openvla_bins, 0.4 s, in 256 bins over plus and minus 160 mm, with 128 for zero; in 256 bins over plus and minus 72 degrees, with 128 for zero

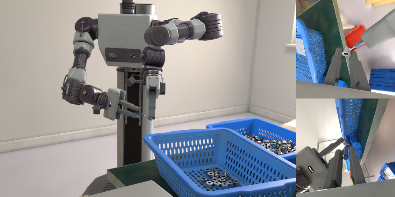R -32 52 1214, 81 29 -51, -20 96 21, 16. L 12 71 1188, -3 97 -26, -2 26 97, 19. Camera 459, 2 -97 -23

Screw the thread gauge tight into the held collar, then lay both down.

128 127 128 55 102 175 38 128 128 128 128 128 128 0
